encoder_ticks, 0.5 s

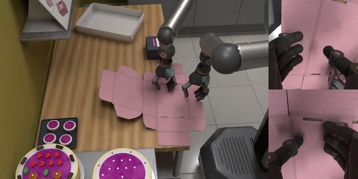R joints 79 14 -104 74 -71 -6 -33, 551 -65 841, 0 0 -100, -100 -6 0, 33, tips 0 -26 145, 23 25 147, 0 25 147, -23 25 147. L joints 93 13 -118 113 -66 -18 11, 431 41 888, 18 1 -98, 98 6 19, 33, tips 0 26 145, 23 -25 147, 0 -25 146, -23 -25 147. Torso joints 803. Base. Camera 736 1036 1992, -2 -69 -73, -100 5 -2
2945,2204,868,2886,1237,1979,1668,33,0,-26,145,23,25,147,0,25,147,-23,25,147,3106,2194,707,3332,1299,1844,2176,33,0,26,145,23,-25,147,0,-25,146,-23,-25,147,803,0,0,2048

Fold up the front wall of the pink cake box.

2933,2201,860,2877,1252,1971,1663,39,0,-30,146,23,26,148,0,26,148,-23,26,148,3096,2182,693,3379,1284,1779,2236,34,0,27,145,23,-26,147,0,-25,147,-23,-25,147,802,0,0,2048
